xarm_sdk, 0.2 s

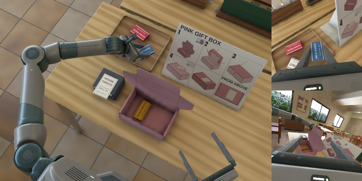R 440 -249 305, 52 85 -7, 85 -51 16, 128. L 801 201 66, 57 -29 -77, -46 -89 0, 54. Base. Camera 90 -230 1486, 33 23 -92, 53 -85 -3
right.set_servo_cartesian([439.9, -249.4, 304.6, 113.8, -80.0, 124.9])
right.set_gripper_position(850)
left.set_servo_cartesian([801.2, 201.2, 66.0, -179.8, -39.7, -27.3])
left.set_gripper_position(359)
base.move(0.0, 0.0, 0.0)

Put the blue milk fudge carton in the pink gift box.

right.set_servo_cartesian([439.5, -249.3, 304.8, 113.6, -79.9, 125.0])
left.set_servo_cartesian([771.4, 214.9, 123.9, -180.0, -39.2, -27.8])
left.set_gripper_position(299)
